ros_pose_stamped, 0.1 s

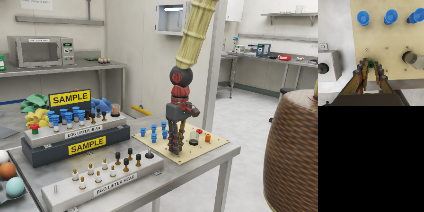R 467 209 882, -1 -1 -100, 7 -100 1, 17. Base. Camera -159 793 1319, 75 -59 -31, -60 -80 5
pose: {position: {x: 0.4665, y: 0.2088, z: 0.8820}, orientation: {x: 0.999, y: 0.034, z: -0.005, w: 0.003}}
gripper: {position: 0.0170}
base: {forward: 0.0000, left: 0.0000, turn_left: 0.000}

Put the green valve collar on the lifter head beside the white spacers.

pose: {position: {x: 0.4671, y: 0.2097, z: 0.8926}, orientation: {x: 0.999, y: 0.034, z: -0.004, w: 0.002}}
gripper: {position: 0.0003}
base: {forward: 0.0000, left: 0.0001, turn_left: 0.000}
